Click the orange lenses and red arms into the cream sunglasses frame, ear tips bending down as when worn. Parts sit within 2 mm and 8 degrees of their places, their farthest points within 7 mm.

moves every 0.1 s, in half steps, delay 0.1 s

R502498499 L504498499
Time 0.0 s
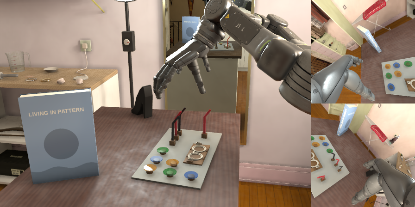C519 R537575564500600500401500489096t515488623i521606624m504606625r487607622l472604602e626542609 L518564459500600500599500511096t515512623i521394624m504394625r487393622l472396602e575542394

Lm500502500
Li498500500m500519499r500511501l500502501
R503496497 L501498497i496500500m500544485r500542494l502524507
Li495500500m501555462r502563467l506554496
Lm502540457r503550448l507561468
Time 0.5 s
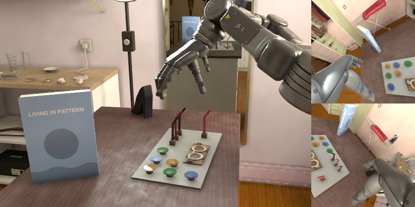C519 R537575564500600500401500489096t515488623i521606624m504606625r487607622l472604602e626542609 L518564459500600500599500511080t515512623i517394624m504439609r488438613l474424609e575542394

Li498500500m502517469l505538455
Lm501504488l501511465
Lm500501494l500500486
Li500501500m500500495r500499495l500499494
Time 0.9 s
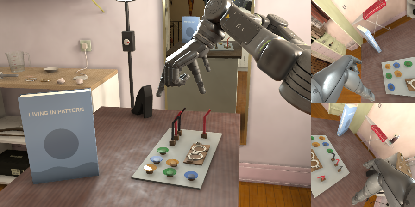C519 R537575564500600500401500489096t515488623i521606624m504606625r487607622l472604602e626542609 L518564459500600500599500511072t515512623i515395624m506456579r490460571l478462564e575542394

L500502500500502500500t500494501i500506501
L497510503500506500500t500489501i500511501
L490528508500514500500t500488501i500514501r500500499
L481548513501522502500t500487500i500514500
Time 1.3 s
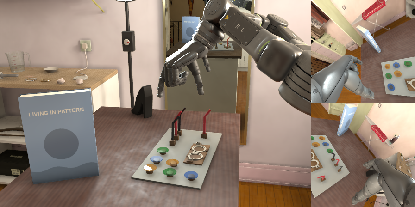C519 R537575564500600500401500489096t515488623i521606624m504606625r487607622l472604602e626542609 L517565460500600500600500508059t515504624i515404625m506456574r490459566l478461560e574544394

L475568518501530502500t500488500i500506500
L470578524501536502500t500494500i500506500
L467584527501540502500i500503500
L467586527503542501500t500492500i500511500m500500499r500500499l500499499e488558502
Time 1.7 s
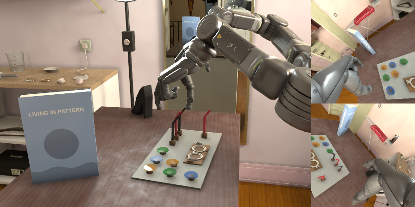C519 R537575564500600500401500489096t515488623i521606624m504606625r487607622l472604602e626542609 L511581464500600500599500484041t515492624i516416625m506456574r490459566l479461560e572554393

L467586525503540501500t500498500i500501500m500500501r500501500e489554506
L467586525501540502500t500493500i500506500m500501500r500500499e490554512
L467584527501540502500t500502500i500496500m500500501r500500501l501500500e490556519
L465586528501540502500e490556525
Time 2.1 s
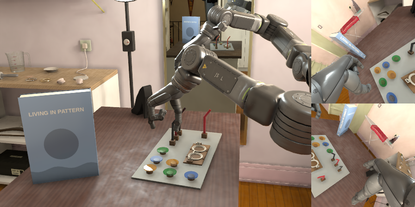C519 R537575564500600500401500489096t515488623i521606624m504606625r487607622l472604602e626542609 L504598470499600500591501458033t515487624i515421625m506457574r490460566l479460559e570565395

L467586525503540501500t500503500e491556529
L467586525503540501500e492554535
L472582521501538502500
L478574516501534502500
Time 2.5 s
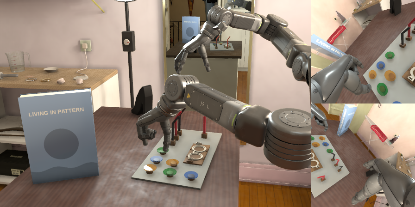C519 R537575564500600500401500489096t515488623i521606624m504606625r487607622l472604602e626542609 L497615475500600501576501435038t515490624i515417625m506456575r490460567l479461559e568575401

L486558509501528502500
L495540504501518502500
L499520503501510502500
L502506499
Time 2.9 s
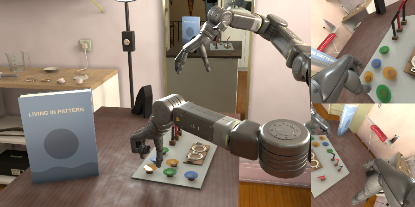C519 R537575564500600500401500489096t515488623i521606624m504606625r487607622l472604602e626542609 L495625477499600501566502425038t515490624i515417625m506456575r490460567l479461559e568581405

hold
hold
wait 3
L503496497
hold
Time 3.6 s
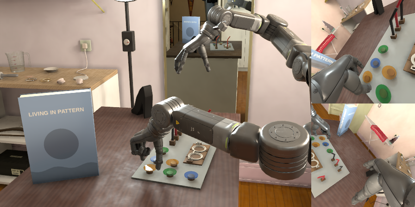C519 R537575564500600500401500489096t515488623i521606624m504606625r487607622l472604602e626542609 L495625477499600501566502425038t515490624i515417625m506456575r490460567l479461559e568581405

L503496497
hold
hold
L502512499t500496500i500504500
L502526499500502500500t500494500i500505500
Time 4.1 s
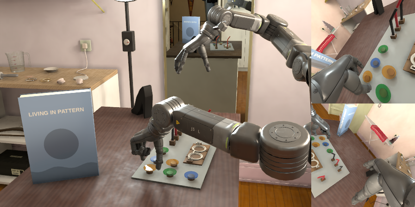C519 R537575564500600500401500489096t515488623i521606624m504606625r487607622l472604602e626542609 L495625477499600501566502425037t515489624i515418625m506456575r490460567l479461559e568581405

L502526499i500505500
Lt500496500i500505500
Lt500497500i500505500
Lt500497500
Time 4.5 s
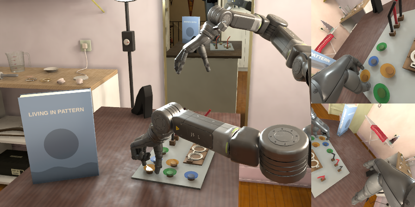C519 R537575564500600500401500489096t515488623i521606624m504606625r487607622l472604602e626542609 L495629477499600501565502424028t515483624i516425625m506456575r490460567l479461559e569583405

Lt500499500i500501500r500500499
Lt500495499i500505499m500500498r500500498
Lt500498500i500501500m500500499r500500499
L502496499t500497500i500503500
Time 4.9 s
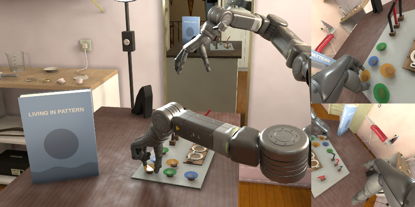C519 R537575564500600500401500489096t515488623i521606624m504606625r487607622l472604602e626542609 L495629477499600501565502424024t515481624i516427625m506456573r490460565l479461559e569583405

L504486499t500493499i500506499m500500499r500500499l500500499
L510474503t501489498i501511498m500500497r500500497l500500497
L530464512t501491498i501509498
L556460526t500493499i500506499m500500497r500500497l501500497e503478478
